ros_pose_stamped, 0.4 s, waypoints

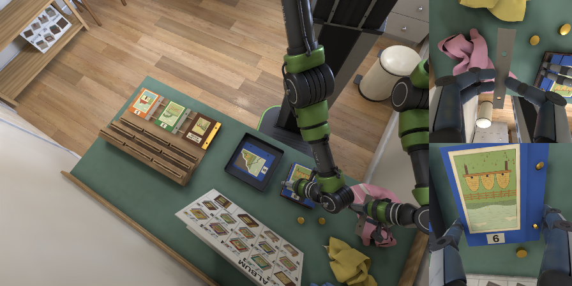R 452 59 35, -14 2 -99, 8 100 1, 126, tips 0 -71 146, 12 73 146, -12 73 146. L 480 260 123, 0 0 -100, -9 -100 0, 12, tips 0 14 128, 12 -15 131, -12 -15 131. Base. Camera 677 -95 1011, -29 -23 -93, -36 92 -12
right_pose: {position: {x: 0.4517, y: 0.0592, z: 0.0353}, orientation: {x: -0.039, y: -0.997, z: -0.009, w: 0.069}}
right_gripper: {position: 0.1261}
right_thumb: {thumb_x: 0.0000, thumb_y: -0.0709, thumb_z: 0.1457}
right_index: {index_x: 0.0115, index_y: 0.0730, index_z: 0.1460}
right_middle: {middle_x: -0.0115, middle_y: 0.0727, middle_z: 0.1460}
left_pose: {position: {x: 0.4800, y: 0.2599, z: 0.1227}, orientation: {x: 0.999, y: -0.044, z: 0.001, w: 0.001}}
left_gripper: {position: 0.0122}
left_thumb: {thumb_x: 0.0000, thumb_y: 0.0145, thumb_z: 0.1284}
left_index: {index_x: 0.0115, index_y: -0.0148, index_z: 0.1310}
left_middle: {middle_x: -0.0115, middle_y: -0.0149, middle_z: 0.1308}
base: {forward: 0.0000, left: 0.0000, turn_left: 0.000}

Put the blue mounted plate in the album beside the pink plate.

right_pose: {position: {x: 0.4514, y: 0.0591, z: 0.0290}, orientation: {x: -0.039, y: -0.997, z: -0.009, w: 0.069}}
right_gripper: {position: 0.1116}
right_thumb: {thumb_x: 0.0000, thumb_y: -0.0612, thumb_z: 0.1486}
right_index: {index_x: 0.0115, index_y: 0.0669, index_z: 0.1480}
right_middle: {middle_x: -0.0115, middle_y: 0.0641, middle_z: 0.1489}
left_pose: {position: {x: 0.4800, y: 0.2600, z: 0.1226}, orientation: {x: 0.999, y: -0.044, z: 0.000, w: 0.000}}
left_gripper: {position: 0.0000}
left_thumb: {thumb_x: 0.0000, thumb_y: 0.0104, thumb_z: 0.1265}
left_index: {index_x: 0.0115, index_y: -0.0112, index_z: 0.1289}
left_middle: {middle_x: -0.0115, middle_y: -0.0125, middle_z: 0.1296}
base: {forward: -0.0001, left: -0.0001, turn_left: 0.000}
